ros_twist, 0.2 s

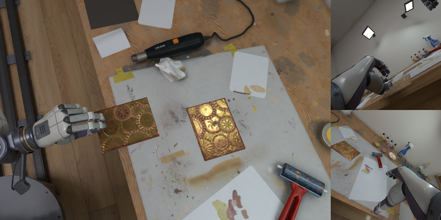R 586 -227 218, 0 0 -100, 100 0 0, 96, tips 15 -12 123, 21 106 124, 4 106 125, -13 107 122, -28 104 102. L 491 129 48, 89 1 -46, -46 0 -89, 25, tips 15 -27 125, 23 -66 125, 7 -67 125, -10 -40 66, -21 -39 59. Camera 547 -96 694, 16 31 -94, 95 -31 6

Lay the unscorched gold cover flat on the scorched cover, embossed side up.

right_twist: {linear: {x: 0.000, y: 0.000, z: 0.000}, angular: {x: 0.00, y: 0.00, z: 0.00}}
right_gripper: {position: 0.096}
right_thumb: {thumb_x: 0.000, thumb_y: 0.000, thumb_z: 0.000}
right_index: {index_x: 0.000, index_y: 0.000, index_z: 0.000}
right_middle: {middle_x: 0.000, middle_y: 0.000, middle_z: 0.000}
right_ring: {ring_x: 0.000, ring_y: 0.000, ring_z: 0.000}
right_little: {little_x: 0.000, little_y: 0.000, little_z: 0.000}
left_twist: {linear: {x: -0.086, y: -0.001, z: -0.073}, angular: {x: -0.01, y: -0.77, z: 0.00}}
left_gripper: {position: 0.024}
left_thumb: {thumb_x: 0.000, thumb_y: 0.000, thumb_z: 0.000}
left_index: {index_x: 0.000, index_y: 0.000, index_z: 0.000}
left_middle: {middle_x: 0.000, middle_y: 0.000, middle_z: 0.000}
left_ring: {ring_x: 0.000, ring_y: 0.000, ring_z: 0.000}
left_little: {little_x: 0.000, little_y: 0.000, little_z: 0.000}
